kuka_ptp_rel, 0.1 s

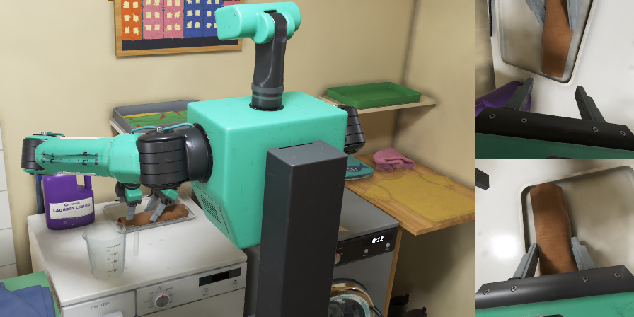R joints 55 7 -68 46 87 -60 -65, 702 41 27, -1 58 -81, 100 -1 -2, 54. L joints 77 31 -105 92 53 -63 -16, 659 145 94, 38 3 -92, -92 2 -38, 70. Torso joints 802. Base. Camera -1005 691 991, 80 -47 -38, -49 -87 5

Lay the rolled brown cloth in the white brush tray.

R: PTP_REL {A1 0.03, A2 -0.06, A3 0.05, A4 -0.18, A5 0.08, A6 -0.11, A7 -0.14}
R: GRIP(54.7)
